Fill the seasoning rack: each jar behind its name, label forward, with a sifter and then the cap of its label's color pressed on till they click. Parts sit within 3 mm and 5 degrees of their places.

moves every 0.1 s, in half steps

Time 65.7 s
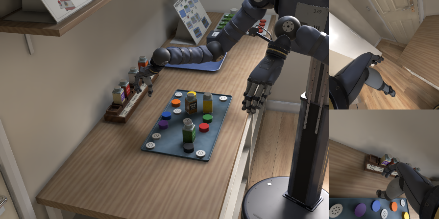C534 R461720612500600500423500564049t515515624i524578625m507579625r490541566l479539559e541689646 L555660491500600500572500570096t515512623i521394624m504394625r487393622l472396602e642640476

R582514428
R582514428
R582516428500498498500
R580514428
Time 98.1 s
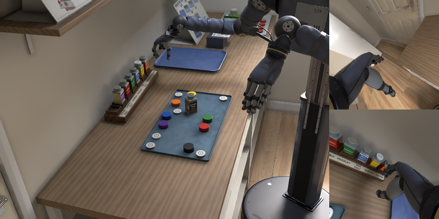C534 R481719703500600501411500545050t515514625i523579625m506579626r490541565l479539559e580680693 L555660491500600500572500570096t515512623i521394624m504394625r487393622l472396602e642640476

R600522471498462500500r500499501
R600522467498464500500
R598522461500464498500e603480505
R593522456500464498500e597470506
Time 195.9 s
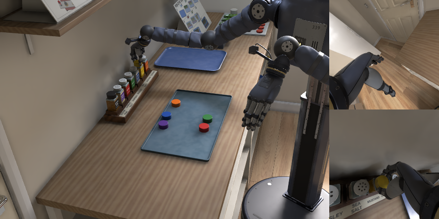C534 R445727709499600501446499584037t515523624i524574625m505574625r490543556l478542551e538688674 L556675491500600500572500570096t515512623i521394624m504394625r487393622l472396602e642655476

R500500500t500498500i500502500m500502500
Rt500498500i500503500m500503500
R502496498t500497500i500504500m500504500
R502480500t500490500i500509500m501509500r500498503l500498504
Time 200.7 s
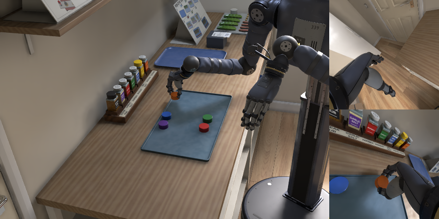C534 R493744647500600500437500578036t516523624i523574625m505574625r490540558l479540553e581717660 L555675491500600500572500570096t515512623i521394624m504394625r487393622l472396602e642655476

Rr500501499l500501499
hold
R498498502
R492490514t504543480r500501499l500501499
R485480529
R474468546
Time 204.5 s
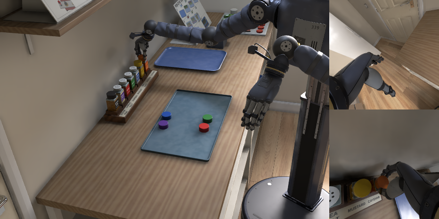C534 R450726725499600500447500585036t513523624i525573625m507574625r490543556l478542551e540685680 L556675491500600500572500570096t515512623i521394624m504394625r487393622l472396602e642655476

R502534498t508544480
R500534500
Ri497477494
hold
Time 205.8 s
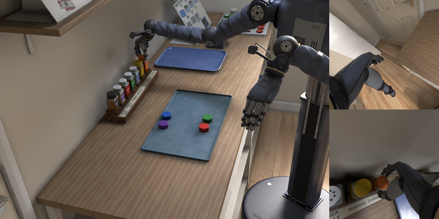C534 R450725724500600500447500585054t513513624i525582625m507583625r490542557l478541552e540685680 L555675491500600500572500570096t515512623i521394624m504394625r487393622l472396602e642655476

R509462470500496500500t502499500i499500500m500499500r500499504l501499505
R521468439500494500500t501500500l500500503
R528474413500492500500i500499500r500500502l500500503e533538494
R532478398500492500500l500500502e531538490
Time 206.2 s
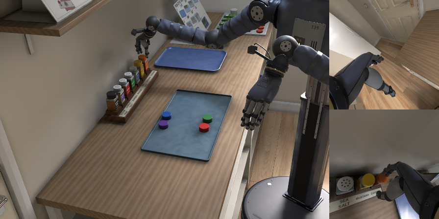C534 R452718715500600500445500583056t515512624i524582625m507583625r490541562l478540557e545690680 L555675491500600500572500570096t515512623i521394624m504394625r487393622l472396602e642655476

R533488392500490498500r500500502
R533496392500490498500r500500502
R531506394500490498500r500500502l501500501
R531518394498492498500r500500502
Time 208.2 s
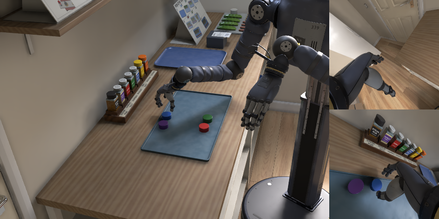C534 R481744620500600501425500566056t515512624i524582625m507582625r490540566l479539560e564716649 L555675491500600500572500570096t515512623i521394624m504394625r487393622l472396602e642655476

R500500500
hold
R500504500
R500520500
R500538500
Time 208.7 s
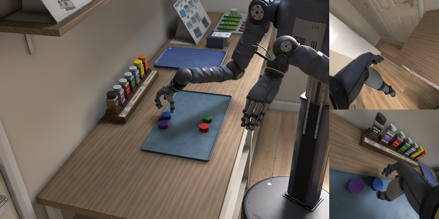C534 R481747620500600500425500566056t515512624i524582625m507582625r490540566l479539560e565716649 L555675491500600500572500570096t515512623i521394624m504394625r487393622l472396602e642655476

R500542500
R500536500t500503500i500497500m500497500
R500524500t501510500i499495500m500495500l500500499
R500512500t500502500i500498500m500497500l501500500
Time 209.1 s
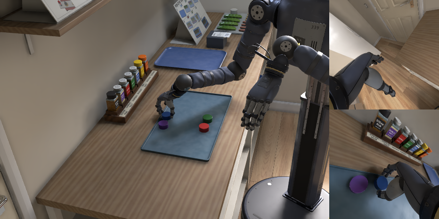C534 R481754620500600500425500567047t515517624i524579625m507579625r490540566l479539559e567717648 L555675491500600500572500570096t515512623i521394624m504394625r487393622l472396602e642655476

R500504500t501512499i499494500m499494499r500500499l500500499
Rt500497500i500501500m500501500r500500501l501500500
Rt500502500i500496500m500497500
Rt500505500i500496500m500497500
Rt502525494i499487498m500488497r500500498l500501498
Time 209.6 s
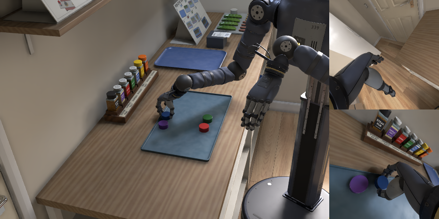C534 R481754620500600500425500566042t515519624i523576625m506576625r490540566l479539559e567717648 L555675491500600500572500570096t515512623i521394624m504394625r487393622l472396602e642655476

Rt504541485i498480495m499481494r500500497l500500497
R500498500t505544481i498477493m499479492
R500490500t505544481i498474493m499477492r500500497l500500497
R500480500r499500497
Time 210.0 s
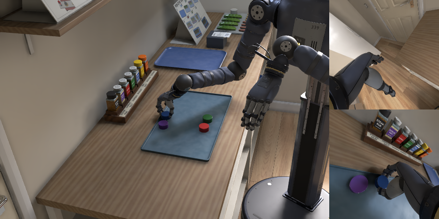C534 R481754620500600500425500566037t516523624i524575625m506574625r491540563l479539556e567717648 L555675491500600500572500570096t515512623i521394624m504394625r487393622l472396602e642655476

R500468500l501501498
R500462502r500500497l501501498e487496507
R500462500e487494507
R500468500t505544480r500501497l500500498e490496502
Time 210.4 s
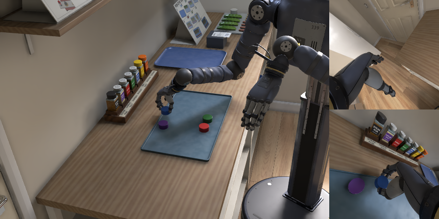C534 R481746620500600500425500566037t515522624i525574625m506574625r490540560l479540554e565716649 L555675491500600500572500570096t515512623i521394624m504394625r487393622l472396602e642655476

R502482500
Rr500501498l500501498
R500500500
hold
Ri496475492r499501499l500501499
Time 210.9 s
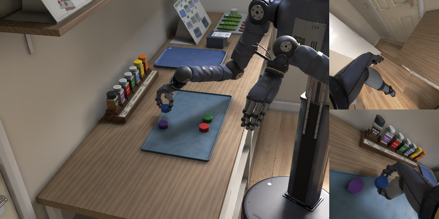C534 R481744620500600500425500566036t515523624i525574625m506574625r491541557l479541551e564716649 L555675491500600500572500570096t515512623i521394624m504394625r487393622l472396602e642655476

hold
R497494507
R490484520
R480472534500502500500
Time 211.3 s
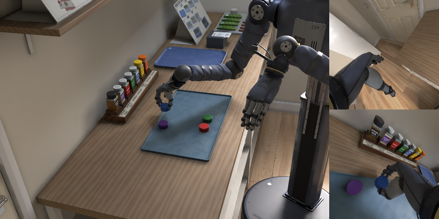C534 R480742622500600500425500567037t516522624i524574625m505574625r490542556l478542551e563715650 L555675491500600500572500570096t515512623i521394624m504394625r487393622l472396602e642655476

R474460548500504500500
R466452559498508500500
R458446571500510500500
R456448578500512500500e459472528
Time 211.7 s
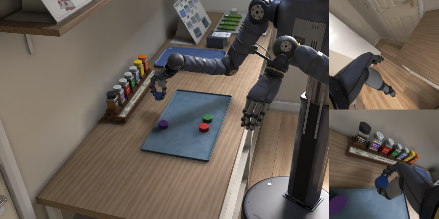C534 R473732634500600500429500570037t516522624i524574625m505574625r490542556l478542551e557712654 L555675491500600500572500570096t515512623i521394624m504394625r487393622l472396602e642655476

R452452582500512500500
R453456586500510500500
R451458587500510500500
R451460585502512500500
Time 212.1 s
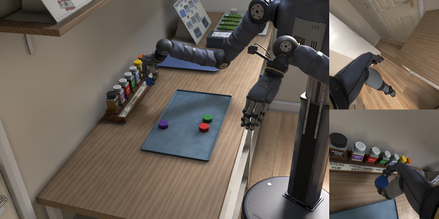C534 R462723653500600499435501576037t516522624i524574625m505574625r490542556l478542551e549705660 L555675491500600500572500570096t515512623i521394624m504394625r487393622l472396602e642655476

R451462587502512502500
R449468587500512502500
R450478589500512500500e462458525
R450490589500510500500
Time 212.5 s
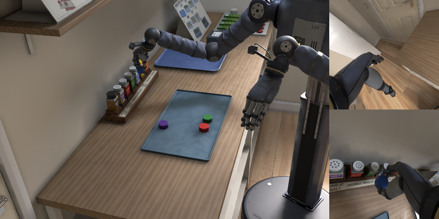C534 R451716672501600500442501582037t516522624i524574625m505574625r490542556l478542551e540697664 L555675491500600500572500570096t515512623i521394624m504394625r487393622l472396602e642655476

R451502587500506502500t504544480r500501499
R457508575502504502500
R466510559
R476508543
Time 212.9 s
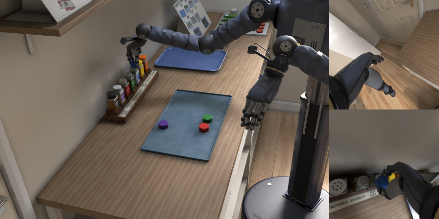C534 R442717689501600500445501584037t515522624i524574625m505574625r490543556l478542551e534689667 L555675491500600500572500570096t515512623i521394624m504394625r487393622l472396602e642655476

R483508530
R491506516
hold
R500500500
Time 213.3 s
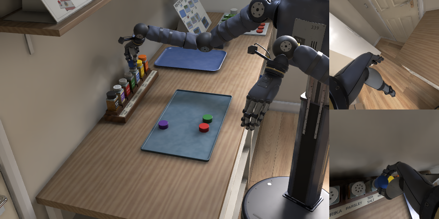C534 R439719693500600500445500584037t515522624i524574625m505574625r490543556l478542551e532687668 L555675491500600500572500570096t515512623i521394624m504394625r487393622l472396602e642655476

hold
hold
R500508500
R500516500
R502518500
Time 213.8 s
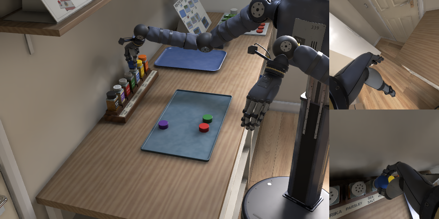C534 R439720693500600500445500584037t515522624i524574625m505574625r490543556l478542551e532687668 L555675491500600500572500570096t515512623i521394624m504394625r487393622l472396602e642655476

R502516500
R500520500
R500526500
R500530500t503544480
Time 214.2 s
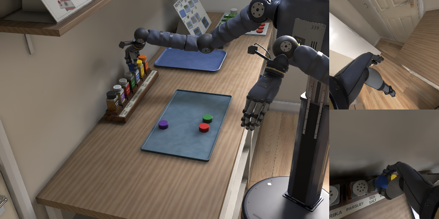C534 R439725693500600500445500584037t515522624i524574625m505574625r490543556l478542551e533688667 L555675491500600500572500570096t515512623i521394624m504394625r487393622l472396602e642655476

R500532500
R502530500
R502534500
hold
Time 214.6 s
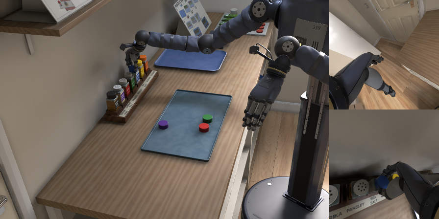C534 R439727693498600501445498584036t514522624i524574625m505574625r490543556l478542551e533689666 L556675491500600500572500570096t515512623i521394624m504394625r487393622l472396602e642655476

Rt506544480i497476493
R500532502
hold
R500530500497500496500t504535488i498482496m500484495
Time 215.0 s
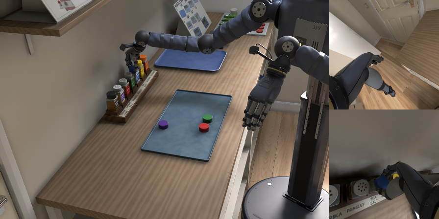C534 R439727693498600501445498584036t514522624i523574625m505573624r490543556l478542551e533689666 L556675491500600500572500570096t515512623i521394624m504394625r487393622l472396602e642655476

R500516500t501513498i500494499m500494499
R500502500t500499500i500501500m500501500
R500500500t500498500i500502500m500502500
R502500500t500498500i500503500m500503500
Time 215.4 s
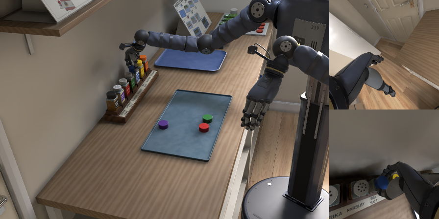C534 R439727693500600500445500584041t514519624i524575625m505575625r490543556l478542551e533689667 L555675491500600500572500570096t515512623i521394624m504394625r487393622l472396602e642655476

R504498499t500497499i500504500m500504500
R502494500t500490499i500508500m500508500r500498504l500498504
R500480500t500492500i500506500m501505500r500499504l500499503
R501466496t501496501i500502500m501502501r500498507l501498506
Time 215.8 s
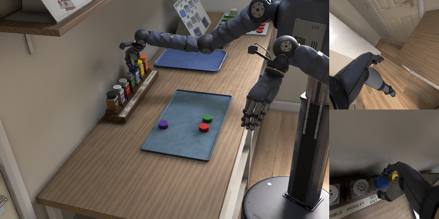C534 R439725693500600500445500584056t514512624i524582625m505582625r490541559l478541553e533689667 L555675491500600500572500570096t515512623i521394624m504394625r487393622l472396602e642655476

R511462473500494500500l500499502
R523466447500488500500t501500500i500499500m500500501r500500504l500500502
R536474424500484500500r500500502l500500502e529528501
R544480410500484500500m500501500r500500502
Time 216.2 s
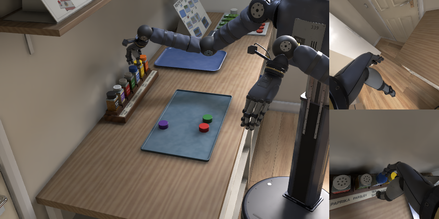C534 R444718683500600500439500579056t515511624i524582625m506582626r490541564l478540556e537692667 L555675491500600500572500570096t515512623i521394624m504394625r487393622l472396602e642655476

R550490407500482500500r500500502
R552500407500482498500r500500502l500500502
R554512410500482498500t500501500
R557522414500480498500
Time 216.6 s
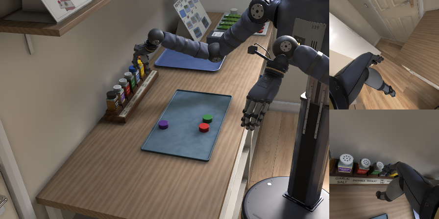C534 R455717663500600501429499570057t515511624i524582625m506583626r490541566l478540559e545701664 L555675491500600500572500570096t515512623i521394624m504394625r487393622l472396602e642655476

R562526417498480498500l501499501e546536493
R566530420498482498500e548532495
R569532424500482500500
R570530428500482500500
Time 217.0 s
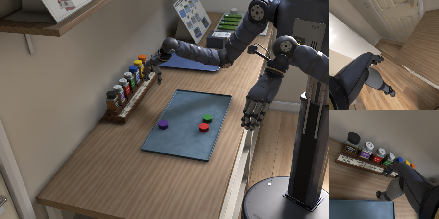C534 R469723645499600501420499560056t515511624i524582625m506583626r490540566l479539560e556708663 L555675491500600500572500570096t515512623i521394624m504394625r487393622l472396602e642655476

R573530431500482498500
R577530433500482498500
R580532436498480498500e560520503
R583532442498480498500e560514507
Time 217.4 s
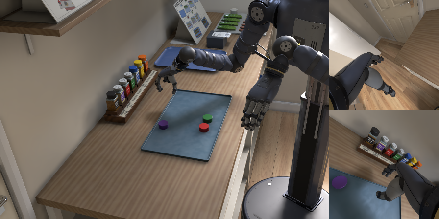C534 R486730630500600500412500548056t515511624i524582625m506583626r490540566l479539560e568714662 L555675491500600500572500570096t515512623i521394624m504394625r487393622l472396602e642655476

R585530445500482500500e563512509
R586530449500482500500
R589530453500482498500
R589530455500482498500
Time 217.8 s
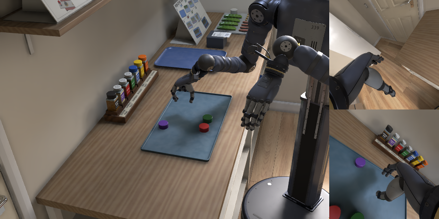C534 R505737619500600500406500535056t515511624i524582625m506583626r490540566l479539560e583716664 L555675491500600500572500570096t515512623i521394624m504394625r487393622l472396602e642655476

R586530459500486500500
R581528466500490500500e559494511
R570522474e549494509
R556518481e540496505
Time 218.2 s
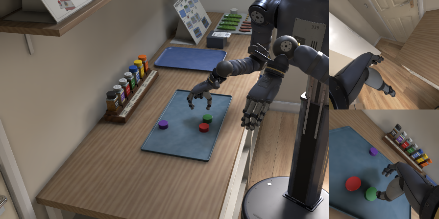C534 R522742612500600501404499528056t515511624i524582625m506583626r490540566l479539560e596715665 L555675491500600500572500570096t515512623i521394624m504394625r487393622l472396602e642655476

R540512486e522496506
R525508491e506494511
R511504496e500496508
Re500500502
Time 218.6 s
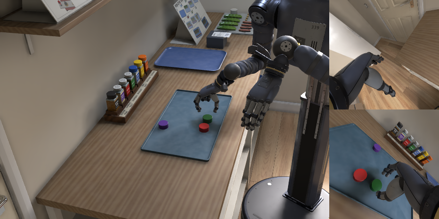C534 R528744609500600500404500528056t515511624i524582625m506583626r490540566l479539560e599714667 L555675491500600500572500570096t515512623i521394624m504394625r487393622l472396602e642655476

hold
R500500500
R500504500
R500520500
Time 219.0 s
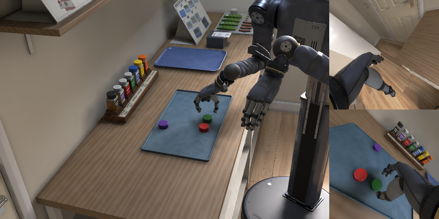C534 R528745609500600500404500528056t515511624i524582625m506583626r490540566l479539560e599714667 L555675491500600500572500570096t515512623i521394624m504394625r487393622l472396602e642655476

R500538502
R500542500
R500536500498500500500t500503500i500497500m500497499
R500524500t500510500i500495500m500495499r500500499l500500499
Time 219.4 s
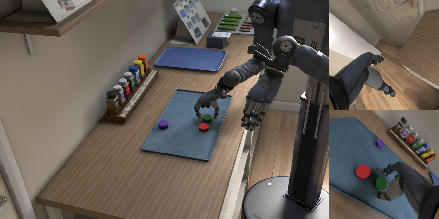C534 R528753610500600500404500528053t515513624i524580625m506581625r490540566l479539560e601714667 L555675491500600500572500570096t515512623i521394624m504394625r487393622l472396602e642655476

R500512500t500502500i500498500m500497500
R500504500t501513498i499494499m500494499r500500498
Rt500497500i500501500m500501500r500500501
Rr500500501l500500501
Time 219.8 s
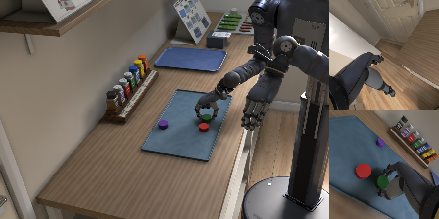C534 R528754609500600500404500528044t516519624i523577625m506578625r490540566l479539559e601713667 L555675491500600500572500570096t515512623i521394624m504394625r487393622l472396602e642655476

Rt500504500i500497500m500498500
Rt502526494i499487498m500487497r500500498l500501498
Rt504542486i498478496m500479494r500500497l501500497
Rt500504500i500497500m500498500r500500499l501500500
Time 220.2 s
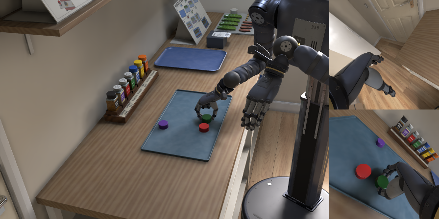C534 R528754609500600500404500528037t516523624i524575625m506575624r490540564l479539557e601713667 L555675491500600500572500570096t515512623i521394624m504394625r487393622l472396602e642655476

Rt501520495i499488498m500490498r500500499l501500500
Rt503537486i498480495m499482494r500500497l500501498
R500498500t505543481i497476493m499479492r500500497l500500497
R500490500t505545480i497475493m500477492r500500497l500500498
